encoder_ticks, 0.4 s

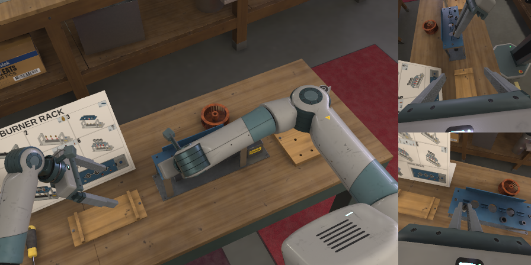R joints 90 8 -91 105 -127 90 92, 646 89 155, 59 5 -80, 9 -100 0, 15. L joints 72 54 -56 89 108 -91 125, 633 298 195, 0 -56 -83, -100 0 0, 120. Torso joints 657. Base. Camera -32 235 1162, 58 -21 -78, -41 -91 -6
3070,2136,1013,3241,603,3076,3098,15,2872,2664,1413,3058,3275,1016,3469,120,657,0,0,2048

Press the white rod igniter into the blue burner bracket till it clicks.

3073,2135,1017,3240,611,3080,3096,0,2873,2666,1414,3063,3276,1016,3471,120,657,0,0,2048
